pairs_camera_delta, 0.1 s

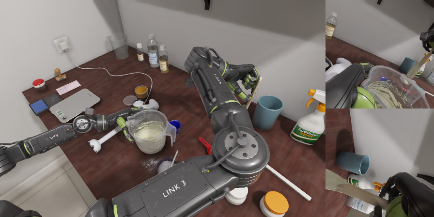R 290 -37 599, 66 75 -3, 64 -54 54, 8, tips 17 31 107, 18 62 108, 7 46 63, -10 43 56, -22 42 51. L -79 70 742, 87 49 -7, -45 73 -52, 96, tips 15 23 117, 21 -118 117, 4 -117 119, -13 -112 119, -29 -110 99. Camera 648, -8 -72 -69

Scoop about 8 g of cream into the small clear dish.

R: position x=+0 y=+0 z=+0 grip=-8 thumb thumb_x=+0 thumb_y=+7 thumb_z=-5 index index_x=+1 index_y=-7 index_z=-3 middle middle_x=+0 middle_y=+0 middle_z=+0 ring ring_x=+0 ring_y=+0 ring_z=+0 little little_x=+0 little_y=+0 little_z=+0 | L: position x=+0 y=+0 z=+0 rotation rx=+0.1 ry=+0.0 rz=+0.0 thumb thumb_x=+0 thumb_y=-1 thumb_z=+0 index index_x=+0 index_y=+2 index_z=+1 middle middle_x=+0 middle_y=+0 middle_z=+0 ring ring_x=+0 ring_y=+0 ring_z=+0 little little_x=+0 little_y=+0 little_z=+0
